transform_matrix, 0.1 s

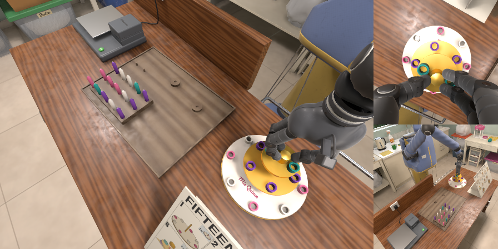R 608 164 177, -1 0 -100, 54 -84 -1, 17, tips 0 -20 176, 15 21 178, -15 18 177. Camera 898 178 594, -26 -43 -86, -85 52 0
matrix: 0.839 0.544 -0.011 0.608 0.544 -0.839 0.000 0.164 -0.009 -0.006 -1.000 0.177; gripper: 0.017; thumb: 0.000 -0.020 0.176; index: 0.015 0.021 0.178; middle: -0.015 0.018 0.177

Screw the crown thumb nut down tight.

matrix: 0.992 0.129 -0.006 0.610 0.129 -0.992 -0.002 0.164 -0.006 0.001 -1.000 0.176; gripper: 0.003; thumb: 0.000 -0.015 0.175; index: 0.015 0.018 0.177
